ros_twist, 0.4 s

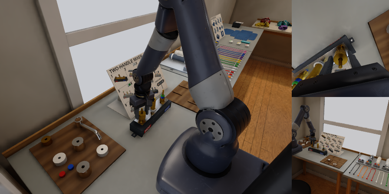R 397 -77 102, 0 0 -100, 29 96 0, 48. Base. Camera 56 388 655, 45 -65 -61, -81 -59 3

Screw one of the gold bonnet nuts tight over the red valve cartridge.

twist: {linear: {x: 0.000, y: 0.000, z: -0.001}, angular: {x: 0.00, y: 0.00, z: 2.04}}
gripper: {position: 0.048}
cmd_vel: {linear: {x: 0.000, y: 0.000}, angular: {z: 0.000}}
